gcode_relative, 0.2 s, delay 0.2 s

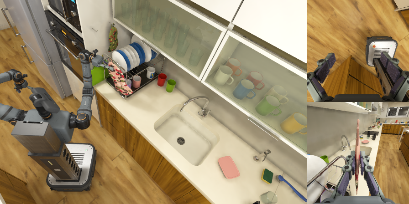R 373 -404 1297, -41 -91 -6, -91 41 -4, 9. L 401 337 879, 0 0 -100, 0 -100 0, 106. Camera -605 -552 2213, 60 -13 -79, -2 -99 15

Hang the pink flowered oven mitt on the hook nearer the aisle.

T1 G91 G1 X0.4 Y0.0 Z-0.4 A0.0 B0.0 C0.0 S0.0
T2 G91 G1 X0.4 Y-0.1 Z-1.6
